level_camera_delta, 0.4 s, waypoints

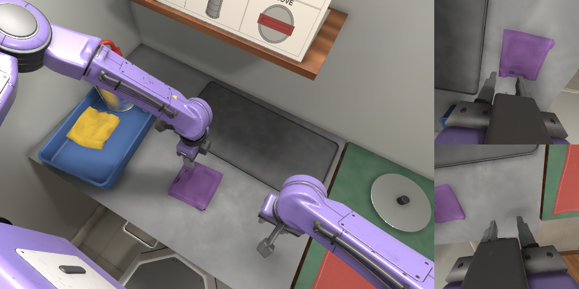R 164 643 111, 0 100 0, 89 0 -46, 44. L -42 702 311, -2 100 -3, -45 -3 -89, 44. Base. Camera 798, 4 89 45, 100 -4 0

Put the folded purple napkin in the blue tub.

R534493473499500500500 L530519488499500500500 B500500500
